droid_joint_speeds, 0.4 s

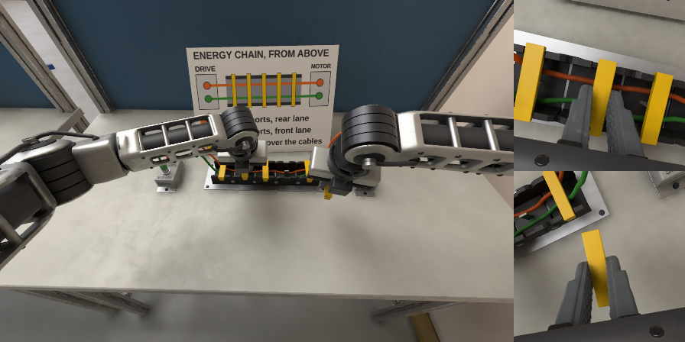R joints 76 46 -88 128 -123 91 96, 394 -157 118, 34 -8 -94, -24 -97 0, 15. L joints 65 18 -82 90 -133 82 70, 501 32 49, 35 -1 -94, -2 -100 0, 15. Torso joints 482. Base. Head 0 50. Camera 116 0 491, 64 0 -77, 0 -100 0

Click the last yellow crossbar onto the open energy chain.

[0.00, 0.00, 0.00, 0.00, 0.00, 0.00, 0.00, 1.00, -0.01, 0.04, 0.00, 0.03, 0.00, -0.01, -0.01, 1.00, 0.000, 0.000, 0.000, 0.000, 0.00, 0.00]
